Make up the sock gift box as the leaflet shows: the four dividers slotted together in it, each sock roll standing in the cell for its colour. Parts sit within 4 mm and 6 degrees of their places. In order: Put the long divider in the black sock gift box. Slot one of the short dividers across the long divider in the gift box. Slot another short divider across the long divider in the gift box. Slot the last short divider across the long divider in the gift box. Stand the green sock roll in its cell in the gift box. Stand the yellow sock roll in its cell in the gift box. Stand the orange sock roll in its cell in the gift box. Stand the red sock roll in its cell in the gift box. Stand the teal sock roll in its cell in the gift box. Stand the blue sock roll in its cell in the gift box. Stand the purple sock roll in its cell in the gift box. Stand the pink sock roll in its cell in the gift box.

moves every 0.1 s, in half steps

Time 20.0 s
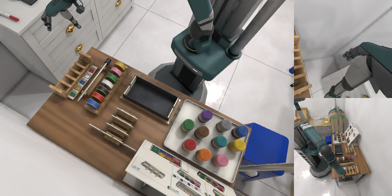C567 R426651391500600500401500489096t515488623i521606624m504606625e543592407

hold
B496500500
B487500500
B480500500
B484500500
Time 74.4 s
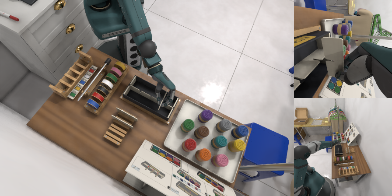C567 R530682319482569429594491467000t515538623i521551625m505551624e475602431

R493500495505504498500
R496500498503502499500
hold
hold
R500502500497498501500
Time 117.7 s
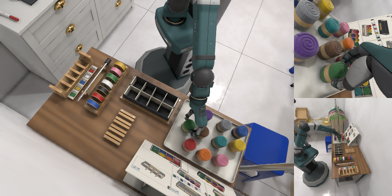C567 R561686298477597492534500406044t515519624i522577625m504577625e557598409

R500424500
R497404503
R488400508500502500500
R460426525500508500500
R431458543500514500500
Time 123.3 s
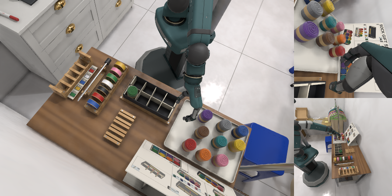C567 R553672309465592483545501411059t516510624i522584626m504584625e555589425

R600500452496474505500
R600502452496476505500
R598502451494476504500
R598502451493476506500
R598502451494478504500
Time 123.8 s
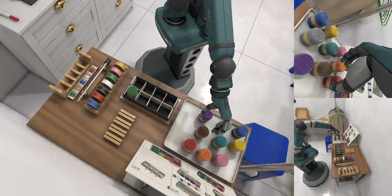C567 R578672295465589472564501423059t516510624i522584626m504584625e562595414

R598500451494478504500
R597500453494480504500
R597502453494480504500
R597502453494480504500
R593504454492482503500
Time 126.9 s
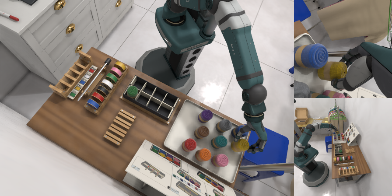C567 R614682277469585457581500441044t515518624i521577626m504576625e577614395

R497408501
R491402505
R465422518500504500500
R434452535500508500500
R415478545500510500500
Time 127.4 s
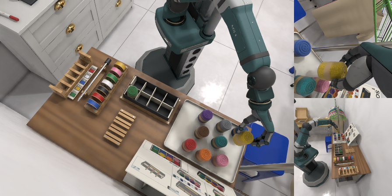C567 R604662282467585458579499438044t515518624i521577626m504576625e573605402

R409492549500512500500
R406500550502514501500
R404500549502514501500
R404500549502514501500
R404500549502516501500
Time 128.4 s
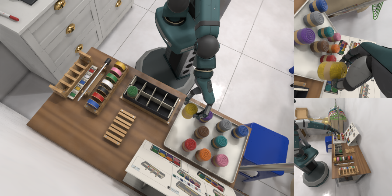C567 R554663309457585469558499419044t515518624i521577626m504576625e557587429

R400500548502518501500
R400498550502520501500
R401500550500520500500
R402500549500520500500
R400500548502522501500
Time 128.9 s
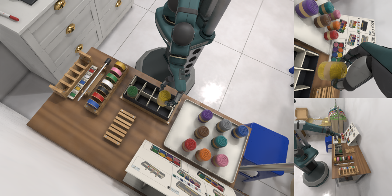C567 R529663322452585477542499409044t515518624i521577626m504576625e553584439

R400504548502522501500
R407514546500520500500
R435538532499514502500
R465560516502508501500
R484554507
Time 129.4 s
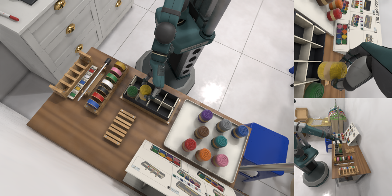C567 R513672330450585484530500405044t515518624i521577626m504576625e550584440

R492534503
R497516501499500502500
hold
hold
hold
R499506502
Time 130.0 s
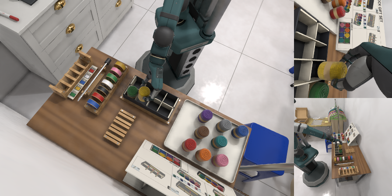C567 R512675330449585484530500405044t515518624i521577626m504576625e550585438

R497514501503502499500
R497518501
R500520500
R502526501
R500532500
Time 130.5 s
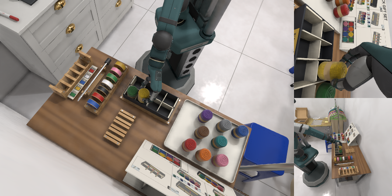C567 R512681331450585485530501405044t515518624i521577626m504576625e549585436

R500536500
R500536500
R500528500
R500520500t501510499i499493499m500497499
R501512503t500503500i500498500m500499500
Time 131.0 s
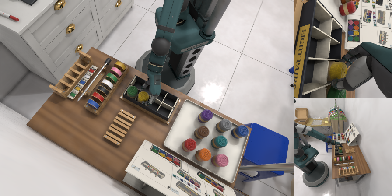C567 R512689331450585485530501404044t515518624i521577626m504576625e547587431

Rt500499500i500501500m500501500
R500500500t500497500i500503500m500503500
R500500500500500500500t500495500i500505500m500505500
Rt500496500
R500500500t500497500i500502500
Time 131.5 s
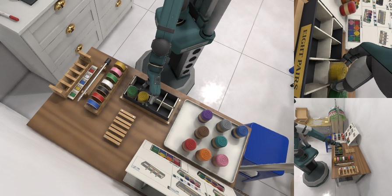C567 R512689331450585485530501404054t515513625i521582626m504581625e547587431

R500498500
R500488500
R500472500
R501446498
R507428492t500498500i500502500m500502500
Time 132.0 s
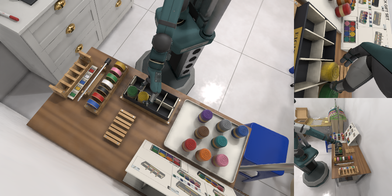C567 R512683330450585485530501405055t515512625i521582626m504582625e548586434

R529434471502494496500
R552450446502490494500t500498500
R568474429502488494500
R575492423500488494500
R580500420501488492500
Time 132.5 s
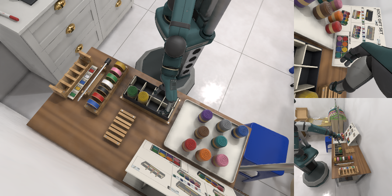C567 R528672314456588482538501408059t515510625i521584626m504583625e550587430

R581500419503488493500
R583500419500490494500
R582502421500490494500
R582500421501492492500
R580500420501494492500
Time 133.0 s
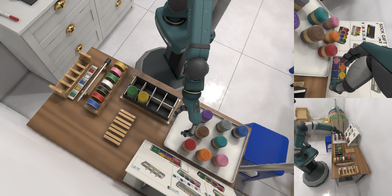C567 R549672293463591482546501411059t515510625i521584626m504583625e554595413

R580500420500494494500
R580500420502494494500
R580500420502494494500
R579504422500496494500
R568516435500498494500
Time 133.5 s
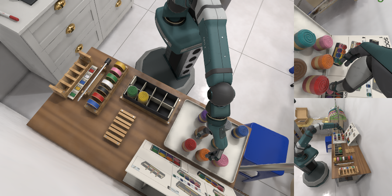C567 R570673272469593483550501414059t515510625i521584626m504583625e561611394

R551528450500498496500
R529532471
R511528489
R502516501
R501504503500500500500
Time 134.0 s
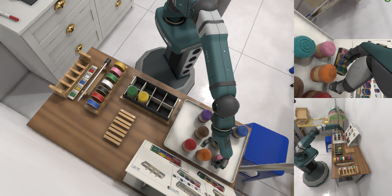C567 R575680267471594483551500414059t515510625i521584626m504583625e563621387

hold
hold
R500510500
R500520500
R498532499
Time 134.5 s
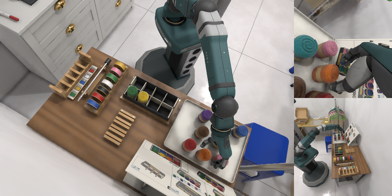C567 R575682267471594483551500414059t515510625i521584626m504583625e564621386

R497538501
R499534502
R500522500t500506500i500495500m500494500
R500512500t500512500i500489500m500488500
Rt500512500i500488500m500488500
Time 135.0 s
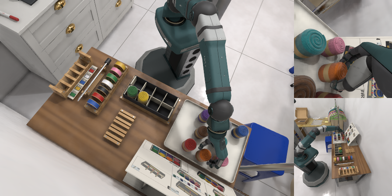C567 R575689267470594483551500414046t515516625i521578626m504576625e564623385

Rt500502500i500499500m501500500
Rt501505499i500498499m501501499
Rt501511498i499495499m500499499
R500500500t501513498i499492499m500497499
R500498500t501513498i499490499m500494499
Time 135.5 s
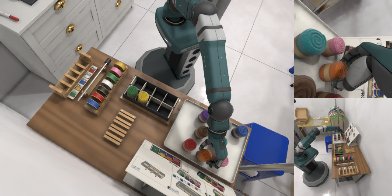C567 R575689267470594483551500414044t515518624i521578626m504576625e564623385

R500488500
R499472502
R499444502
R499420502
R497402503
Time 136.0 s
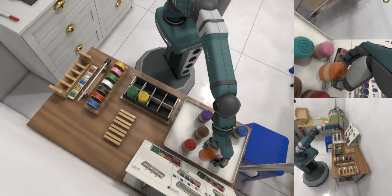C567 R575675267470594483551500414044t515518624i521577626m504575625e563620387

R490400513500502500500
R465428538500506500500
R441460564500508500500
R428484581500510500500
R426496584500512500500
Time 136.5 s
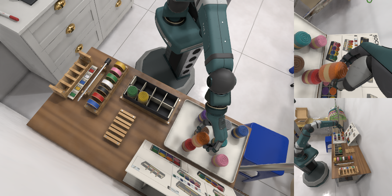C567 R562662281469594484545499411044t515518624i521577626m504575625e559605400

R424502585502512501500
R424500585502512501500
R425500584503514499500
R423500583503516499500
R421500582502516501500
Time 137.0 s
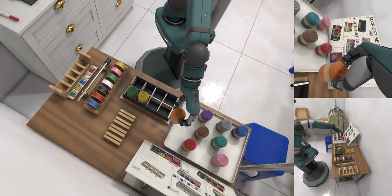C567 R542662304468594488533499406044t515518624i521577626m504575625e553591420

R423500583502516501500
R421502582502516501500t500513497i500491498
R424510579502516501500
R444536557502512501500
R468560530502508501500
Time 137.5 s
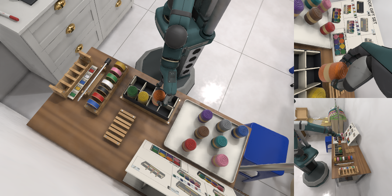C567 R526668323467594492521500402044t515517624i521576625m504575625e551586435

R484558508
R492540503
R497518501
hold
hold
hold
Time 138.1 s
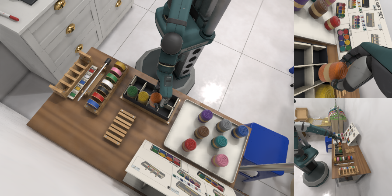C567 R524675323466594493520500402044t515517624i521576625m504575625e550586432

R497506501
R497514501
R498518499499498502500
R500520500
R500526500
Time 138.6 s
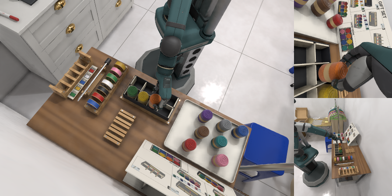C567 R524679323466594493521500402044t515517624i521576625m504575625e550587431

R500530500
R500536500
R501536503
R500528500
R500520500t501510499i500494499m500497499
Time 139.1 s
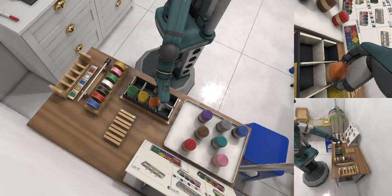C567 R524688323466594493521500402044t515517624i521576625m504575625e549588426

R500512500t500503500i500498500m500499500
Rt500499500i500501500m500501500
R500500500t500497500i500503500m500503500
Rt500496500i500505500m500505500
hold
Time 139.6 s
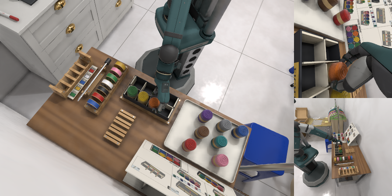C567 R524689323466594493521500402051t515514624i521580625m504579625e548589426

Ri500502500m500503500
R499498502m500502500
R499490502
R500476500
R503454499
R506436496t501497500i500502500m500502500
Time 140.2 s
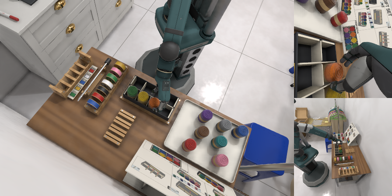C567 R524684323466594493521500402054t515512624i521581625m504581625e549588428

R521434474500494500500
R538444449501488503500m500502500
R552470431501484503500t500499500
R562490424499482502500
R567500421497482503500
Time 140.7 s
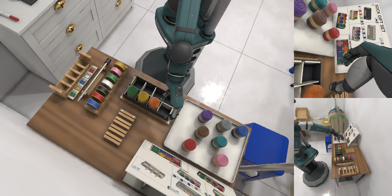C567 R533672312465593490530501405059t515510624i522583625m504583625e551590423

R568502420497484503500
R568502420497484501500
R568502418497484503500
R568502420497484503500
R566504423497486503500
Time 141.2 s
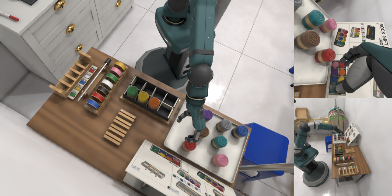C567 R552672288465592483546501411059t515510624i522583625m504584625e555599406

R554518436497488501500
R541530454497492501500
R522532477
R509526493
R502516501
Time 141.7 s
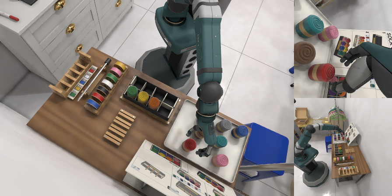C567 R561679277465591480551500414059t515510624i522583625m504584625e558608397

hold
hold
hold
R500508500
R500520500
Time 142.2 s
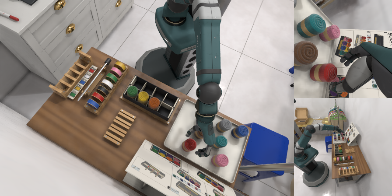C567 R561681277465591479551500414059t515510624i522583625m504584625e558608396

R500532500
R500538500
R500532500
R499522502t500507500i500494500m500494500
R499512502t500513500i500488500m500488500
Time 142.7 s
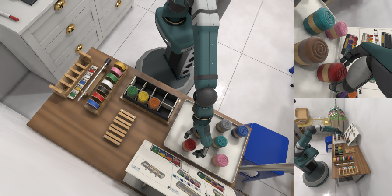C567 R561688277465591479551500414057t515510624i522582625m504583625e558610395

Ri500488500m500488500
R500502500t500503500i500499500m501500500
Rt500507499i499498499m500502499
Rt501512498i499495499m500500499
Rt501512498i499493499m500497499
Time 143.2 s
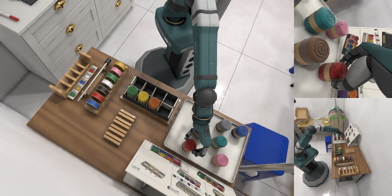C567 R561689277465591479551500414045t515518624i521577625m504577625e558610394

R500498500t501512498i500490499m500495499
R500488500
R500474500m500495499
R500450500t501512498
R500428500
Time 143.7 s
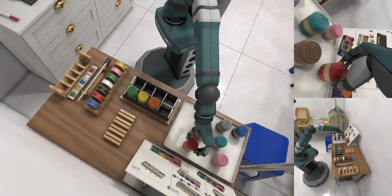C567 R561681277465591479551500414044t515518624i522576625m504576625e558609396

R499408502
R494402508
R477424536500504500500
R461452564500506500500
R451478582500508500500
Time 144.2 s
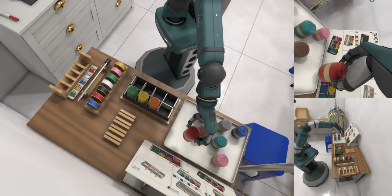C567 R555662287464591480548499412044t515518624i522576625m504576625e557600406

R446494588500510500500
R443500591502510501500
R442502593502512501500
R441506590502512501500
R446516584502512501500
